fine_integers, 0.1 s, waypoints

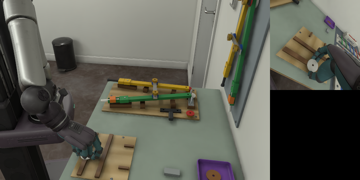R 238 -253 20, 0 0 -100, 96 -27 0, 36, tips 15 20 124, 24 71 125, 6 71 125, -10 40 66, -22 39 59. Base. Camera 334 -785 593, 9 83 -54, 99 -12 -1
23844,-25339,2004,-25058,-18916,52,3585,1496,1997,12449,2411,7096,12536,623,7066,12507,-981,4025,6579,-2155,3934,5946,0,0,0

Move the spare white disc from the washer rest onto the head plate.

23850,-25324,2083,-24945,-19035,-22,1877,1601,3197,12199,2306,6647,12432,624,6650,12344,-981,4026,6333,-2097,3932,5688,-50,-38,-1
